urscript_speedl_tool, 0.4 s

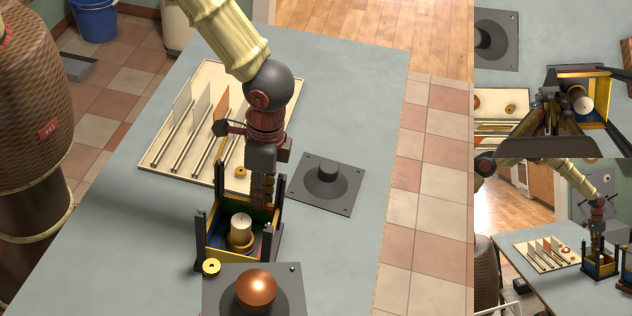R 61 785 641, 1 100 0, -25 0 -97, 8. Base. Camera 881, 2 72 69, 100 -2 0

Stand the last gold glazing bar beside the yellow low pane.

speedl(in_tool([0.000, 0.000, 0.000, 0.00, 0.00, 0.00]), a=5)
rq_move(219)
set_base([0.000, 0.000, 0.000])
